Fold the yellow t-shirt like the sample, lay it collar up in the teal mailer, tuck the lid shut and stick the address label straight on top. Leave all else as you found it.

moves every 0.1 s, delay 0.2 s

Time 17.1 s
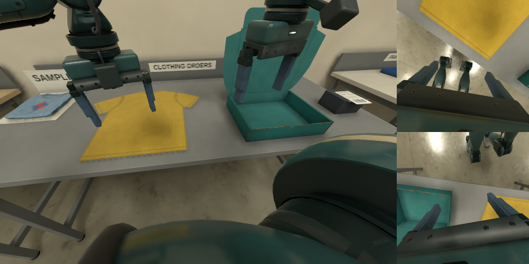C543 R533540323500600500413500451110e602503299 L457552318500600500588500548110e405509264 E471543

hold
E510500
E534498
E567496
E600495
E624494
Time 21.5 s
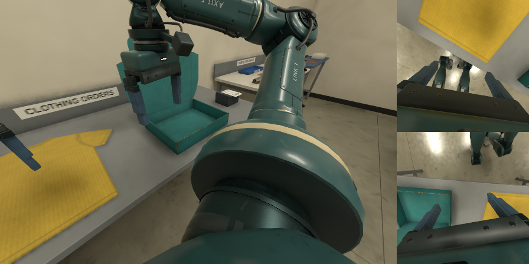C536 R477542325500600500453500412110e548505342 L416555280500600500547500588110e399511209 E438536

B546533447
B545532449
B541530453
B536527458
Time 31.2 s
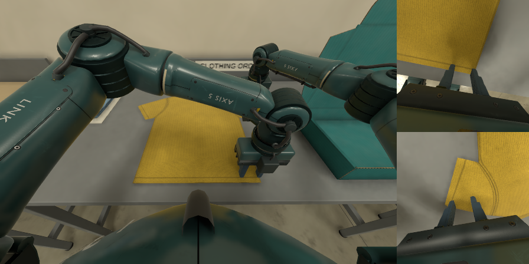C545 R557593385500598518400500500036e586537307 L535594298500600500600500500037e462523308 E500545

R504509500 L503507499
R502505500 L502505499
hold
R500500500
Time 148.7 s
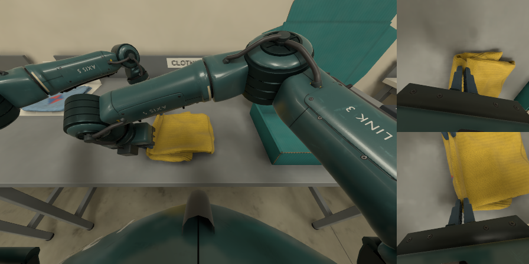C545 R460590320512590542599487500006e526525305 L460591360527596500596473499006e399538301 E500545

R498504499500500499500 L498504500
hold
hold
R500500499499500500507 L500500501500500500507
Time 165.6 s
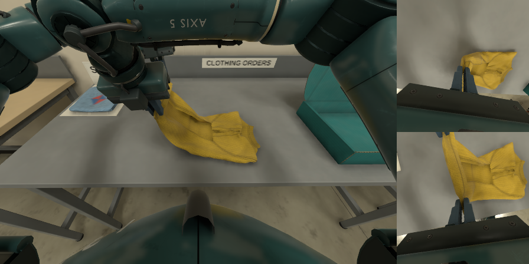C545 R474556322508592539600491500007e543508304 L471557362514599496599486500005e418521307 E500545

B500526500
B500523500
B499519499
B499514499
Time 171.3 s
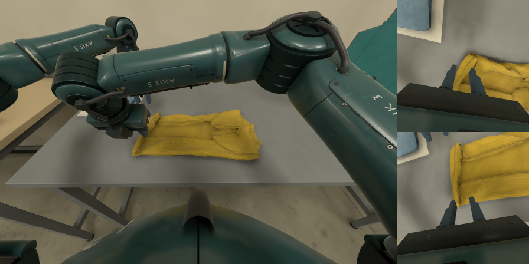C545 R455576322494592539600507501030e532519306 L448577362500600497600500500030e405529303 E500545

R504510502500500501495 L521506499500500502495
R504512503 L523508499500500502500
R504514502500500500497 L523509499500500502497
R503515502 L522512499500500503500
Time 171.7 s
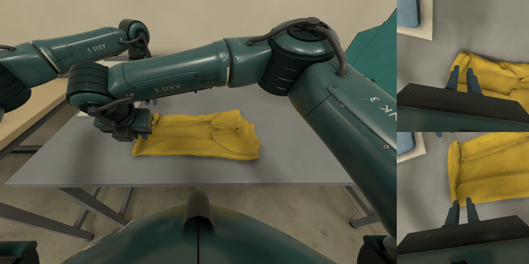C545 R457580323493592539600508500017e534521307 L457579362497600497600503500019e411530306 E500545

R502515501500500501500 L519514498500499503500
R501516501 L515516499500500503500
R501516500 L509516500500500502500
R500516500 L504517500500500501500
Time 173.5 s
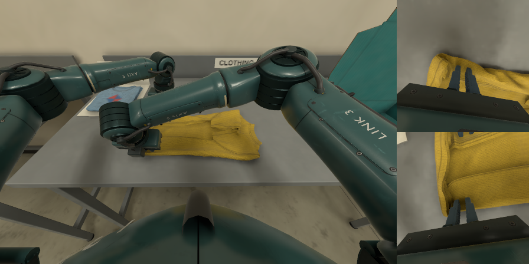C545 R458596324492591540600508500014e534529309 L466597361491600497600509500013e418537310 E500545

R495502500500500499512 L494501500499500499514
R495502500 L494501500
R495502500499500499510 L493501500500500500511
R494502500 L493501500500500500500
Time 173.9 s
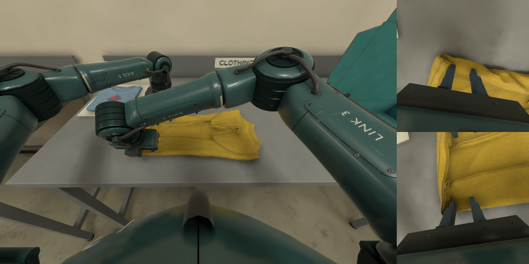C545 R456596324493592540600508500036e531530308 L464597361493600496600507500039e416538309 E500545

R495502500500500499510 L494501500500500499512
R495502500 L494501500e495497498
R495502501500500499509 L494501500500500500512
R494502501 L493501500500500500500
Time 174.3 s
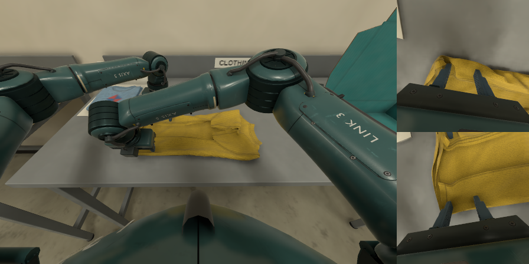C545 R453596324494592539600506500055e529530307 L461597361494600497600506500059e413537308 E500545

R495502501500500500509 L493502500500500499512
R494502500500500500500 L493501500
R495502500500500500510 L494501500499500500511
R494502500 L494501500
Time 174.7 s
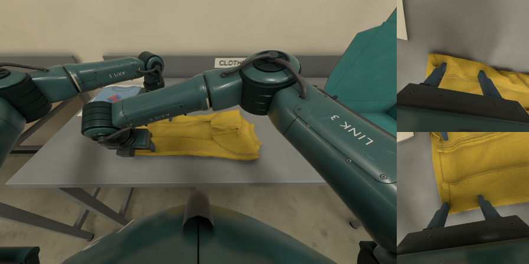C545 R451596324495592539600505501072e526530306 L459597361495600497600505500080e411537307 E500545

R495502500499500500510 L494501500500500500511
R494502500 L493501500
R495502500500500499505 L494501500500500499507
R496502500500500500500
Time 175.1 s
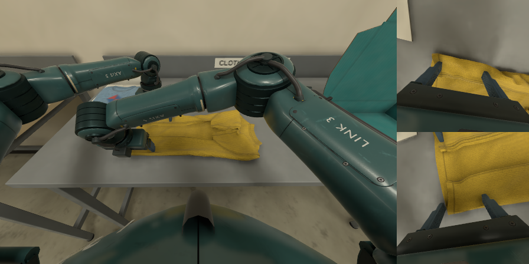C545 R449596324496592539600504500091e524531305 L456597361495600497600505500100e409537306 E500545

hold
hold
R500499500 L499499500
R500496500 L499496500500500501497
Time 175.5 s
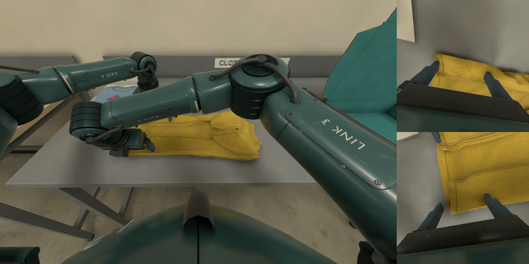C545 R448596324497592539600504500095e522531305 L455597361496600496600504500105e408537306 E500545

R500493501 L500493500
R500490500500500500497 L501490500500501500495
R501487500 L500487501
R502485500500500499487 L500484501500500499489
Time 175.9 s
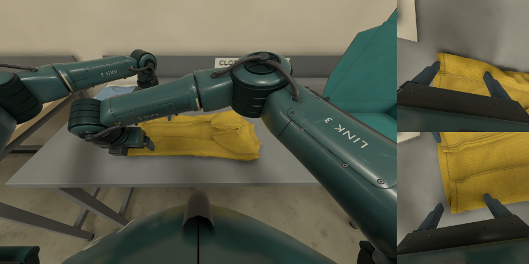C545 R448593324496592539600504500094e523530305 L455595361496600496600504500100e408536306 E500545

R507481500 L502481500
R512476500500500500477 L505477500500500499477
R522471500 L508472502500500498500
R529470499500501500476 L511470503500500498471
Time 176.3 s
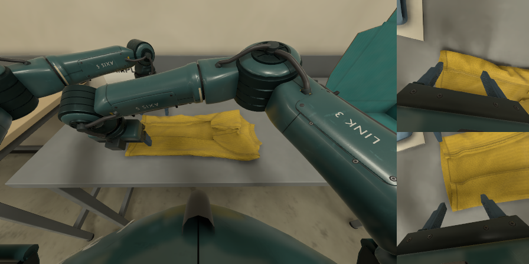C545 R451585324497592539600503501072e526525305 L456587361497600497600503500080e409533305 E500545

R535475499 L512471504
R537482499499500499488 L513474504500500499482
R539489500497500499500 L511480504
R540493501496500498496 L510486504500500499495
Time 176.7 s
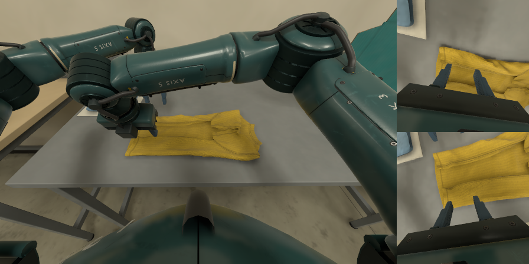C545 R464574323497592539600504500042e540519308 L461575363499600497600501500044e413528307 E500545

R542496501496500498500 L508490504
R542496501497500498500 L507491503500500500497
R540498500497500498500 L506493503
R537499501497500498500 L506495503
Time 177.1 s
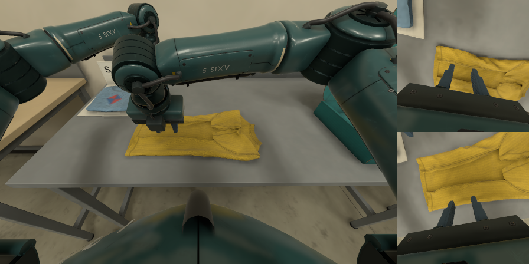C545 R482572323498594535600502500038e556517309 L464570364500600496600500500036e418526308 E500545

R532500501 L505498503
R526500501498500499500 L504499502
R515500500
L500500501
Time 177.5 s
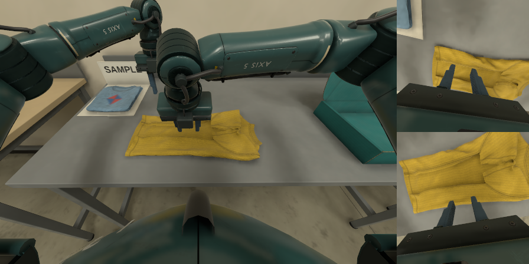C545 R495572323499595532600500501038e569518308 L466568365500600496600500500036e421525308 E500545

R500500500
L500500500
B500499500
B501495500
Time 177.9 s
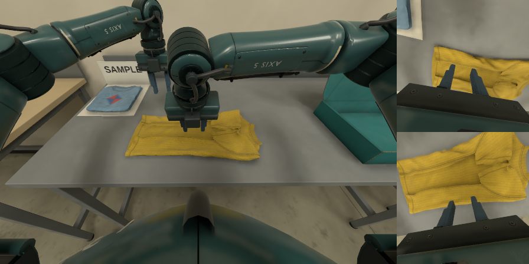C545 R497572323500595531600500501038e570518308 L467568366500600496600500500036e421525309 E500545

B502489500
B504481501
B505474501
B506469501
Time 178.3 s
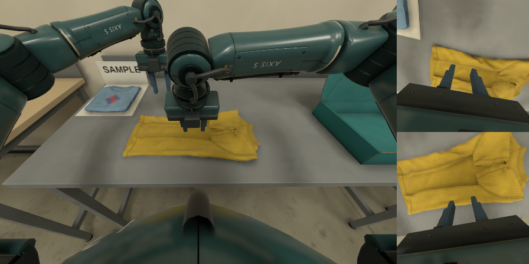C545 R497572323500595531600500501038e571518308 L467568366500600497600500500036e421525309 E500545

B506467501
B507468501
B506471501
B505476500
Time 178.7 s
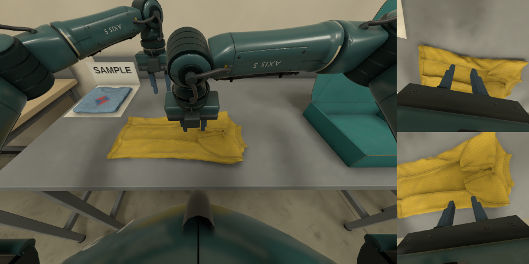C545 R497572323500595531600500501038e570518308 L466568366500600497600500500036e421525309 E500545

B503483500
B502492500
hold
hold
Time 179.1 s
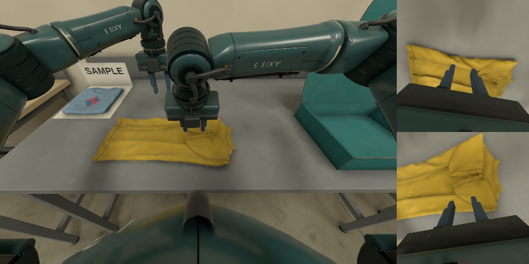C545 R496572323500595531600500501038e570518308 L466568366500600496600500500036e421525308 E500545

hold
hold
hold
hold
R507502505499500500497
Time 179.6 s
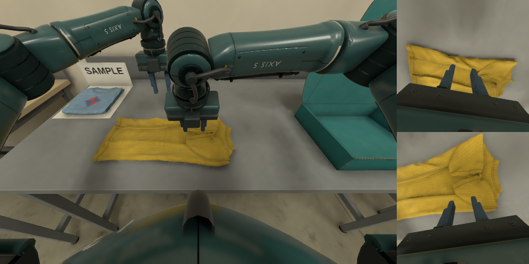C545 R497572323500595531600500501038e570518308 L467568366500600497600500500036e421525308 E500545

R514505511498500500495
R519509515497501500500
R521513517496501500500
R522517517495500500500
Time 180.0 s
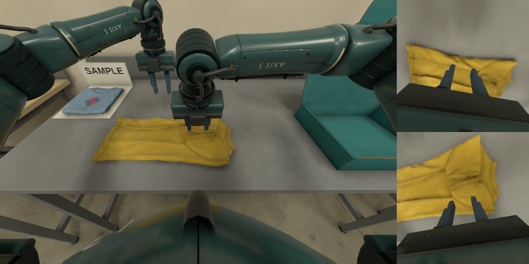C545 R501574327500596529600500500037e575520308 L466568366500600497600500500036e421525308 E500545

R521520516495500500500
R517523514496501500500
R513525511496501500500
R509527508496500500500
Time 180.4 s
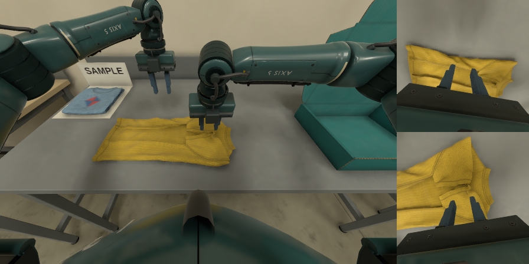C545 R510582333500597522600500500033e582526307 L466568366500600497600500500036e421525308 E500545

R507527506
R504524503498500500500
R502519502
R501511501
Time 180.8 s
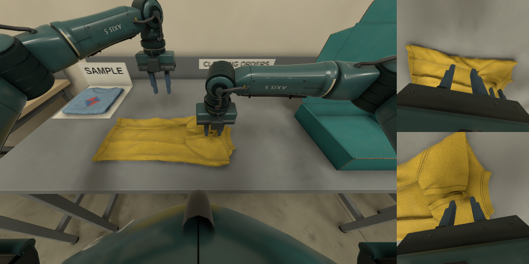C545 R513593336500598518600500499033e584533307 L466568366500600497600500500036e421525308 E500545

R500504500500500500497
R500500500500500500509
hold
hold
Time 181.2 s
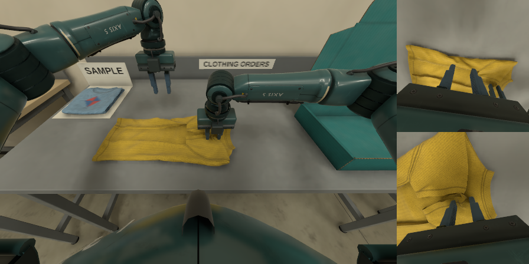C545 R513596336500598517600500499031e584534307 L466568366500600497600500500036e421525309 E500545

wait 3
R499500500500500500493
hold
R499501501
hold
hold
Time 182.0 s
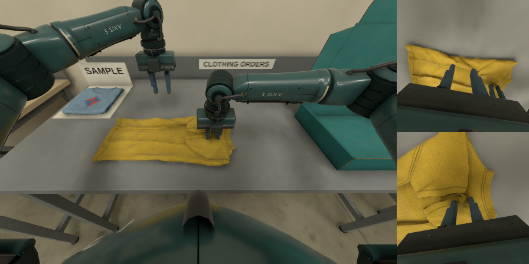C545 R513596336500598517600500499025e584534307 L467568366500600497600500500036e421525308 E500545

hold
R500500500500500500494
R499500500
hold
hold
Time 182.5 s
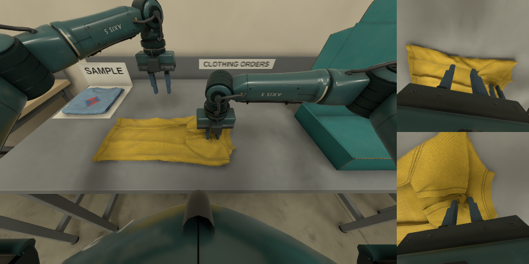C545 R513596336500598517600500499019e584534308 L467568366500600497600500500036e421525308 E500545

R500500500500500500493
hold
R499500501
hold
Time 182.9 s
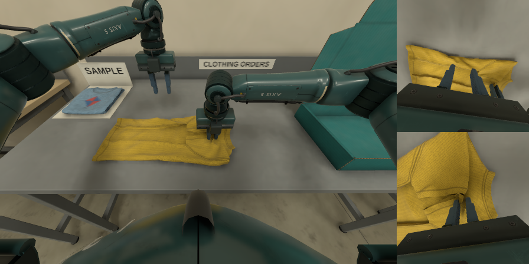C545 R513596336500599517600500499012e583534308 L466568366500600497600500500036e421525308 E500545

hold
hold
R500500500500500500496
hold
hold
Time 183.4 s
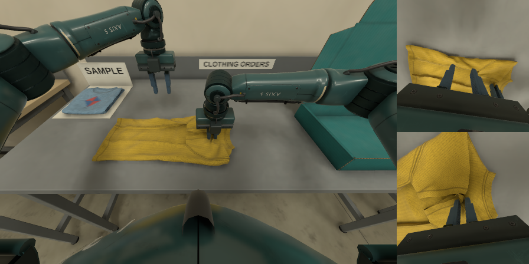C545 R512596337500599517600500499011e583534308 L466568366500600497600500500036e421525309 E500545

R499501500
R499501500500500500495
hold
hold
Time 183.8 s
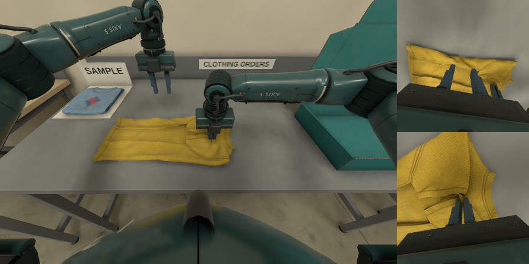C545 R512596337500599517600500499003e583535308 L466568366500600497600500500036e421525309 E500545

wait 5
R500496500
R500493501
R499490501
R498489502
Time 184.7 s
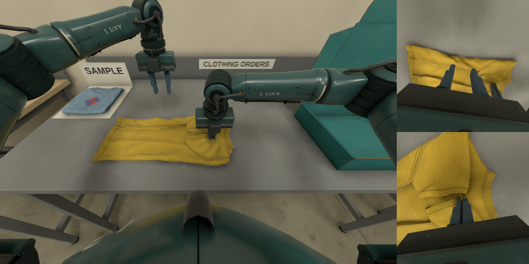C545 R512595337500599517600500499002e583534308 L466568366500600497600500500036e421525308 E500545

R497490504
R496493506
R494496509
R492497512
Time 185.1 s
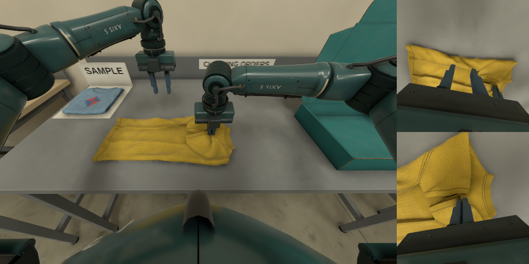C545 R511591338500599517600500499002e582532308 L466568366500600497600500500036e421525309 E500545

R492499513
R492500512
R494502510
R495504509
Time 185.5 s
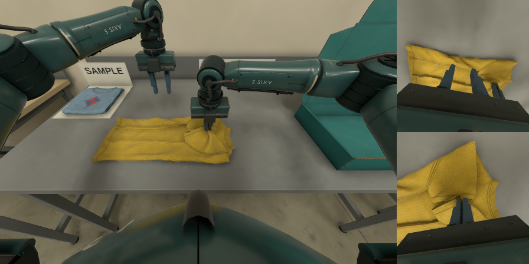C545 R508590343500599517600500499002e577532309 L466568366500600497600500500036e421525308 E500545

R496506507
R497506505
R498503503
hold
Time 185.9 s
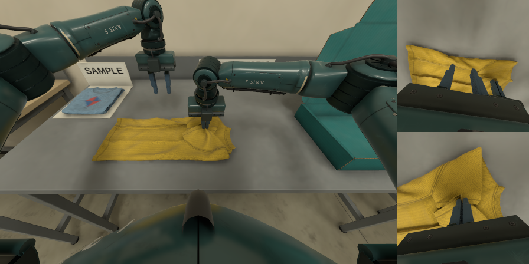C545 R506592346500599517600500499002e575534310 L467568366500600497600500500036e421525308 E500545

R500500500
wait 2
R499502501
R498504501500500500510
R497505501500500500508
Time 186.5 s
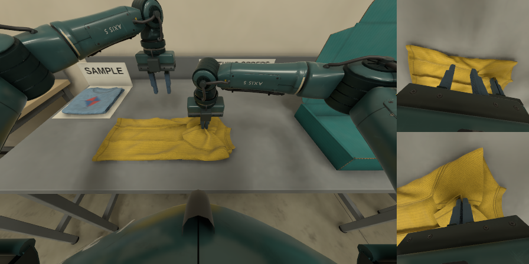C545 R506593347500599517600500499002e574534310 L466568366500600497600500500036e421525308 E500545

R498503500500500500516
R498500500
R499497500500500500513
R501491501
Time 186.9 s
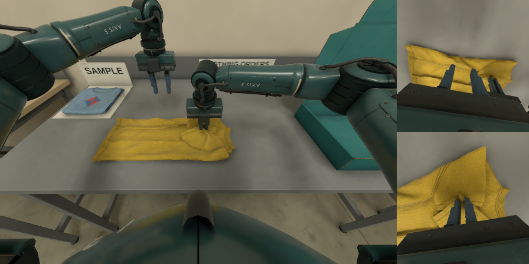C545 R505594347500599517600500500016e574534311 L466568366500600497600500500036e421525308 E500545

R503486501500500500504
R508483501
R514483501500500500504
R519490500
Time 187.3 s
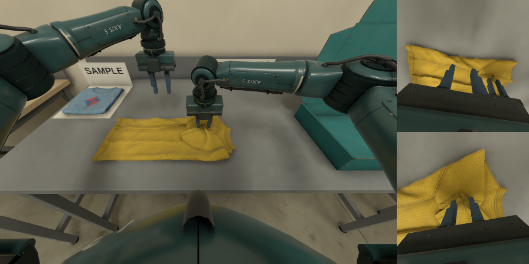C545 R506590347500599517600500500028e575532310 L466568366500600497600500500036e421525308 E500545

R520499499
R518510499
R515517499e513504496
R509520499
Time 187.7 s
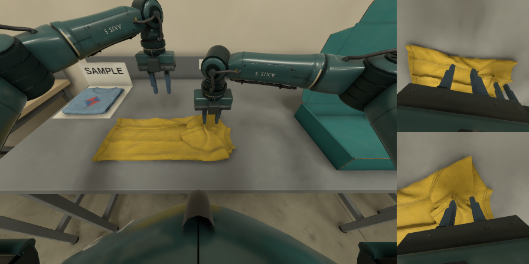C545 R513587347500598517600500500032e582532308 L466568366500600497600500500036e421525309 E500545

R503518499
R500514500
R500509500
R500504500
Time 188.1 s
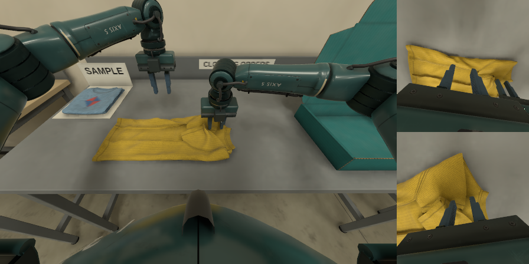C545 R516595347500598517600500500032e584534308 L467568366500600497600500500036e421525308 E500545

hold
hold
hold
R500501500500500500493
R499501500
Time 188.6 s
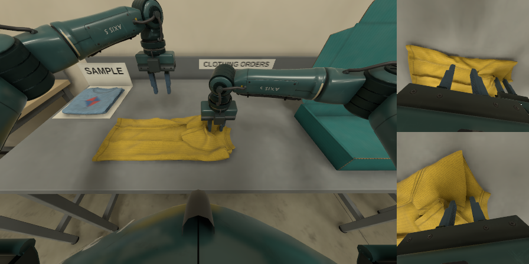C545 R516596347500598517600500500032e584535308 L466568366500600497600500500036e421525309 E500545

hold
hold
R500501500500500500494
hold
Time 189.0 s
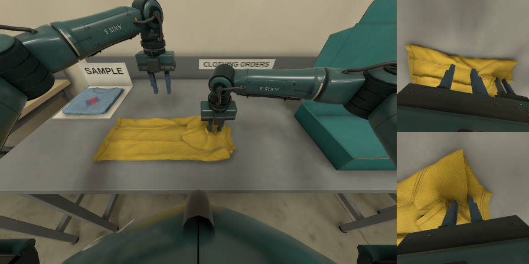C545 R516596347500598517600500500025e584535308 L466568366500600497600500500036e421525309 E500545

R499501500
hold
R500501500500500499493
R500501500
hold
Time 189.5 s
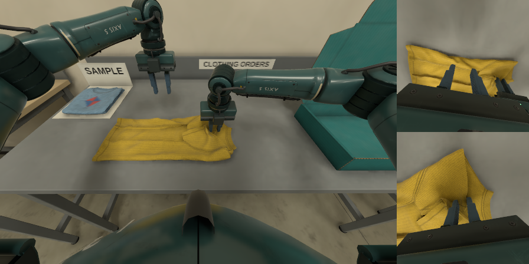C545 R516596347500598517600500500012e583535308 L466568366500600497600500500036e421525309 E500545

hold
R500501500500500500496
hold
R499501500
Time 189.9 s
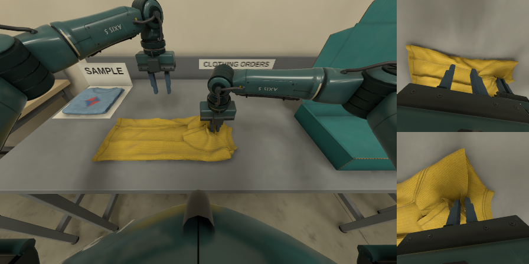C545 R516596347500598517600500500007e583535308 L467568366500600497600500500036e421525309 E500545

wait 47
R500501500500500500495
hold
hold
hold
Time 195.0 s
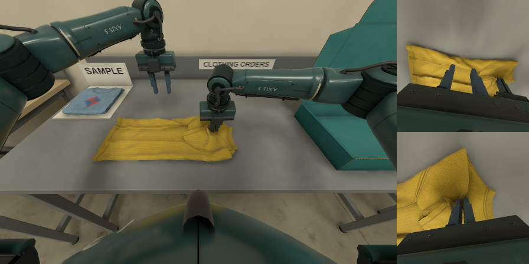C545 R515597347500598518600500499002e583535308 L466568366500600497600500500036e421525309 E500545

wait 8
R500498500
R500495500
R500492499
R500491498
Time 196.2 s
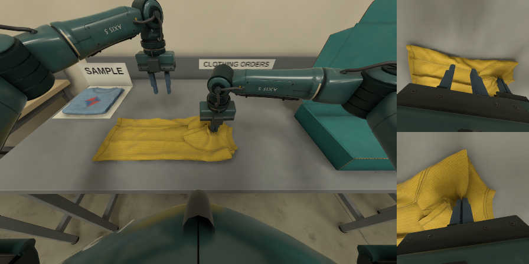C545 R516596347500598517600500499002e583535308 L466568366500600497600500500036e421525308 E500545

R499490497
R499490496
R498490494
R498492492
